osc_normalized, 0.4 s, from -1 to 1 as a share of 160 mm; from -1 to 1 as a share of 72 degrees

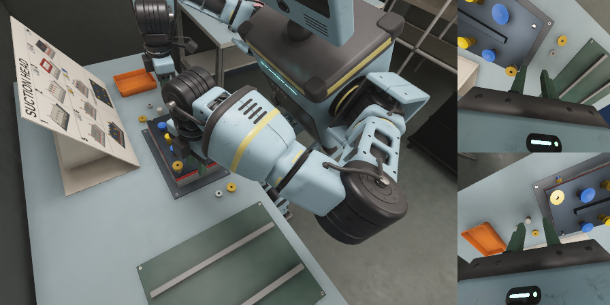R 469 -153 115, 0 -1 -100, 12 99 -1, 36. L 506 134 114, 0 1 -100, -31 95 1, 29. Base. Camera 627 440 589, -34 -50 -79, -86 50 6

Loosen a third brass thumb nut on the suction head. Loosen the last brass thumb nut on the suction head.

[-0.118, 0.220, -0.005, 0.000, 0.000, -0.610, 0.35, 0.139, -0.161, -0.004, 0.002, 0.005, -0.531, 0.35, 0.000, 0.000, 0.000]
